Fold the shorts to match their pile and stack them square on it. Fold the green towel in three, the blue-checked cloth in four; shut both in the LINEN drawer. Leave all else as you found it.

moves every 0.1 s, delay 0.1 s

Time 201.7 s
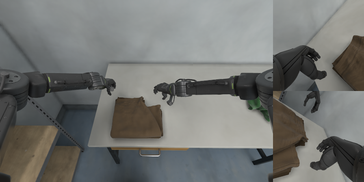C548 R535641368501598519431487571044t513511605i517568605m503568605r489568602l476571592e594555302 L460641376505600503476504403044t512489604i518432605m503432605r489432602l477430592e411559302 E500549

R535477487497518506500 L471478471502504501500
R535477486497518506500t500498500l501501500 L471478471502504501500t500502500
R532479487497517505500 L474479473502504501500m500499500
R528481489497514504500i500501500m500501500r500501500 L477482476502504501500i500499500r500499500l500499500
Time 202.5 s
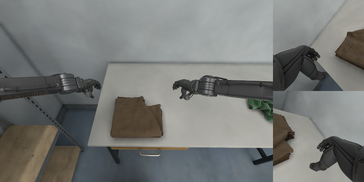C548 R556626361495599513463486592050t512508605i517570605m503571605r489571602l477572592e612549287 L443626360503600508468509406049t512491604i518429605m503430605r489429602l476427592e389549285 E500549

hold
R500499499
hold
hold
B501497500
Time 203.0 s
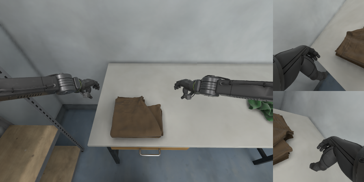C548 R557626361495599513465486593050t512508605i517570605m503571605r489571602l477572592e613549285 L442625359503600508467509406049t512491604i518429605m503430605r489429602l477427592e388549284 E500549

B501493500
B502487499
L503499499500500500500 B503482499
B505476499
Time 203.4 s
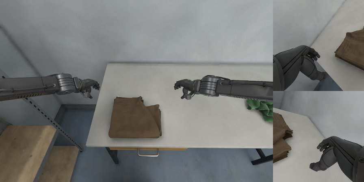C548 R558625361495599513465486593050t512508605i517570605m503571605r489571602l477572592e614549286 L442626359503600508467509406049t512492604i518429605m503430605r489429602l477427592e390549284 E500549

B506471499
B507467498
B507463498
B508458498
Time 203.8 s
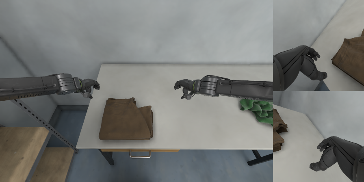C548 R557626361495599513465486593050t512508605i517570605m503571605r489571602l477572592e611549285 L442625359503600508467509406049t512491604i518429605m503430605r489429602l477427592e387549283 E500549

B509453498
B510449498
B510445497
B511442497
